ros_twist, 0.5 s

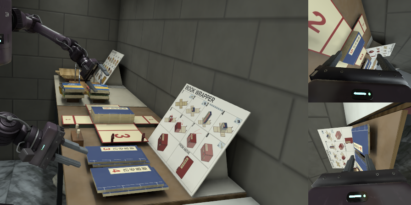R 528 -436 97, 86 28 -42, -40 -12 -91, 32. L 498 279 180, 68 -46 -57, 48 -32 82, 110. Base. Camera 650 -1186 457, 9 97 -24, 99 -6 11

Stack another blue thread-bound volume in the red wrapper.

right_twist: {linear: {x: 0.006, y: -0.047, z: -0.011}, angular: {x: 0.00, y: 0.00, z: 0.00}}
right_gripper: {position: 0.032}
left_twist: {linear: {x: 0.000, y: -0.001, z: 0.000}, angular: {x: 0.00, y: 0.00, z: 0.00}}
left_gripper: {position: 0.110}
cmd_vel: {linear: {x: 0.000, y: 0.000}, angular: {z: 0.000}}
